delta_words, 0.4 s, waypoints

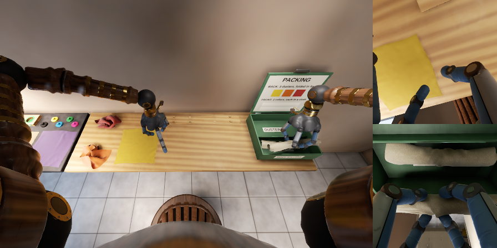R 604 726 360, 0 91 -41, 71 -29 -65, 43, tips 0 -34 178, 31 -8 177, -5 29 177, -29 7 177. L -177 743 442, 0 100 0, 91 0 42, 39, tips 0 30 179, 143 0 160, 0 -30 178, -145 0 159. Base. Head 0 56. Camera 873, 0 83 55, 100 0 0

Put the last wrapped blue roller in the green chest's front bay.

R right 11 down 43 near 3 tipnear 2 close 14t500517492i476508488m505479490r521493489 L right 0 tipaway 0 open 1i504500496m500500500r498500499 B500500500
